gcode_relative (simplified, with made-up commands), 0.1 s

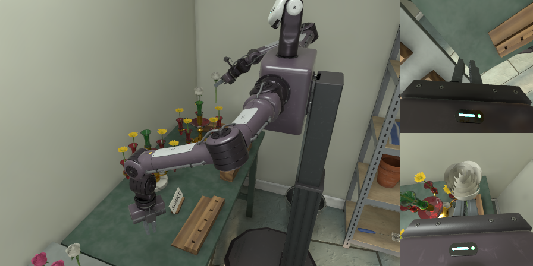R 487 -432 355, 77 -3 -64, -4 -100 0, 4. L 376 541 191, 0 0 -100, -66 -75 0, 12. Base. Camera -72 1105 984, 35 -79 -51, -92 -39 -3

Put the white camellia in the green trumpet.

T1 G91 G1 X18.2 Y4.8 Z13.8 A0.0 B0.0 C0.3 S7.0
